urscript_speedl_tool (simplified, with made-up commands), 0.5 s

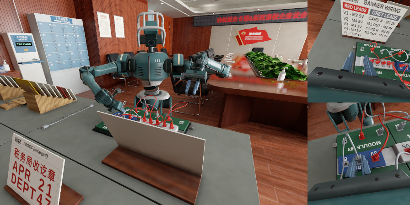R -212 419 870, 33 71 63, 89 -1 -46, 15. L 190 244 729, -37 70 -62, -86 0 51, 30. Base. Camera 512, 0 38 92, 100 1 0

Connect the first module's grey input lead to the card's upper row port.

right: speedl(in_tool([-0.004, 0.000, 0.005, 0.00, 0.00, 0.00]), a=5)
right: rq_move(255)
left: speedl(in_tool([0.000, 0.000, 0.000, 0.00, 0.00, 0.00]), a=5)
left: rq_move(186)
set_base([0.000, 0.000, 0.000])
